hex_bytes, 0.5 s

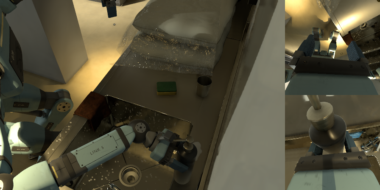R 109 694 344, 85 35 -39, -41 0 -91, 59. L -170 522 985, 0 100 0, 35 0 -94, 94. Camera 1144, -3 75 66, 100 4 0

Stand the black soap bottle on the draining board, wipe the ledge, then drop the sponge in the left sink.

80A8057F6800800800863800800800800800800000
